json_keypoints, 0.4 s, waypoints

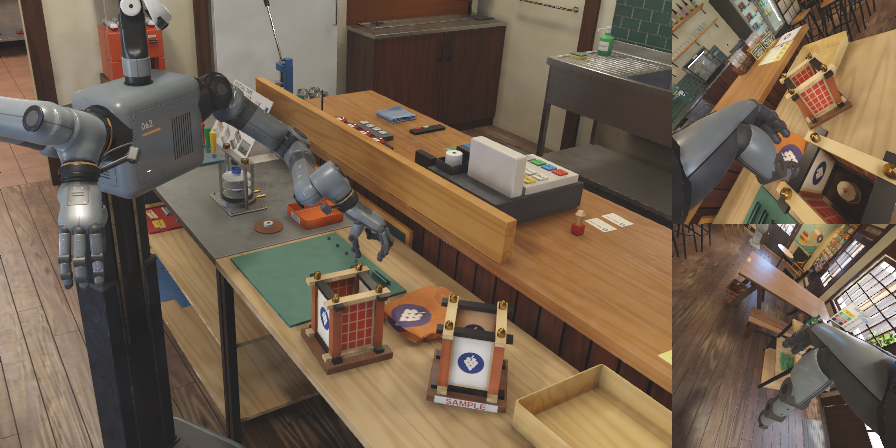R 418 -504 554, 0 0 -100, 64 -77 0, 96, tips 17 -13 122, 29 106 123, 6 107 125, -18 107 121. L 581 207 284, 2 0 -100, -92 -38 -2, 40, tips 17 -19 124, 26 -75 125, 6 -75 125, -13 -40 66. Base. Camera 1273 -1204 1149, -44 78 -45, 87 50 2
{"right": {"points": [417.7, -503.0, 673.9, 380.6, -458.8, 553.8, 454.5, -548.2, 554.1], "thumb": [16.9, -12.7, 121.9], "index": [29.1, 106.0, 123.5], "middle": [5.6, 107.0, 124.6], "ring": [-18.0, 106.8, 121.1]}, "left": {"points": [578.6, 207.0, 404.3, 553.6, 195.9, 283.7, 608.6, 218.5, 284.9], "thumb": [16.7, -18.8, 123.7], "index": [26.1, -74.8, 124.8], "middle": [5.6, -74.8, 124.9], "ring": [-13.1, -40.1, 66.4]}, "base": [0.0, 0.0, 0.000]}

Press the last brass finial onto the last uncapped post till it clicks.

{"right": {"points": [416.7, -502.3, 674.4, 379.7, -458.2, 554.2, 453.6, -547.6, 554.6]}, "left": {"points": [577.7, 207.8, 404.2, 552.6, 196.6, 283.6, 607.7, 219.3, 284.8], "thumb": [16.8, -18.2, 123.7], "index": [26.3, -74.9, 124.8], "middle": [5.6, -74.9, 124.9], "ring": [-13.1, -40.1, 66.5]}}
